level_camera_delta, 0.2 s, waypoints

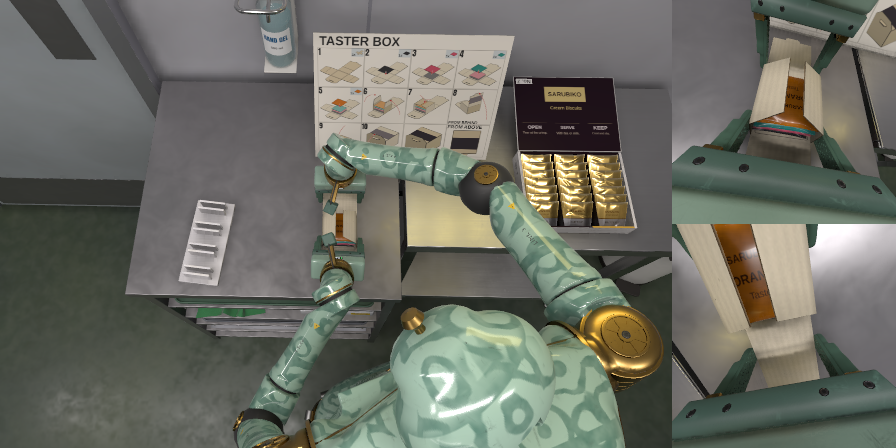R 9 1072 475, 0 100 0, -100 0 2, 81. L 7 1068 360, 4 66 75, 100 0 -6, 82. Base. Camera 1934, 0 93 36, 100 0 0

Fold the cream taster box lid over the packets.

R500492498503500500496 L499502500499500501496 B500500500
